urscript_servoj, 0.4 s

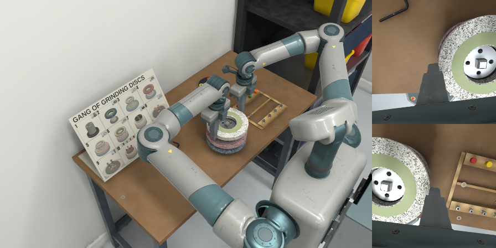R joints 117 58 -115 122 -81 83 -120, 501 -328 119, 0 -3 -100, 0 -100 3, 0. L joints 97 -1 -90 93 97 -92 95, 504 -135 118, 0 4 -100, 0 -100 -4, 0. Torso joints 660. Base. Camera -75 694 1275, 45 -51 -73, -77 -64 -2
servoj([2.0370, 1.0198, -2.0080, 2.1294, -1.4072, 1.4451, -2.0941]) # right
rq_move(255) # right
servoj([1.6919, -0.0245, -1.5657, 1.6300, 1.6919, -1.5992, 1.6578]) # left
rq_move(255) # left
set_torso([0.660])
set_base([0.000, 0.000, 0.0000])

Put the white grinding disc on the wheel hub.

servoj([1.9952, 1.0193, -2.0085, 2.1367, -1.4309, 1.3928, -2.0842]) # right
rq_move(254) # right
servoj([1.6688, -0.0248, -1.5874, 1.6428, 1.6628, -1.5420, 1.6620]) # left
set_base([0.000, 0.000, -0.0003])
